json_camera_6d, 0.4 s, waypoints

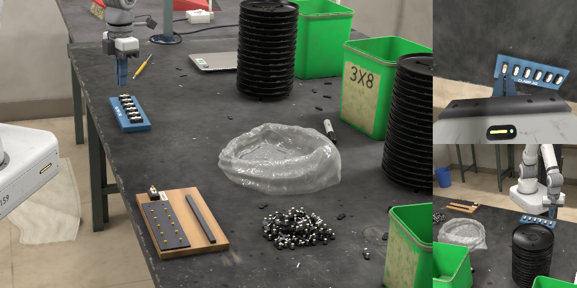R -249 -167 1678, -3 91 41, 58 35 -73, 4. Camera 1385, 3 -91 -42
{"arm": {"position": [-0.249, -0.167, 1.678], "rotation": [0.811, -0.213, 0.545, 0.585, 0.350, -0.732], "gripper": 0.004}}

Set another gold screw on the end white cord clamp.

{"arm": {"position": [-0.249, -0.163, 1.682], "rotation": [0.755, -0.244, 0.608, 0.655, 0.327, -0.681], "gripper": 0.005}}
